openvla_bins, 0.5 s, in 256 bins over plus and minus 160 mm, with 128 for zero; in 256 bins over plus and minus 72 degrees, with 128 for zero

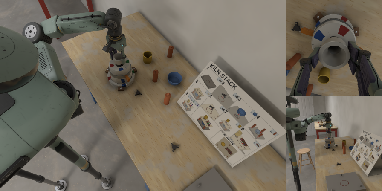R -130 -199 1041, -1 50 86, -80 -53 29, 57. Base. Camera 1788, 1 -51 -86

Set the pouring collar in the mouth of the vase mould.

128 134 138 127 128 128 101 128 128 128
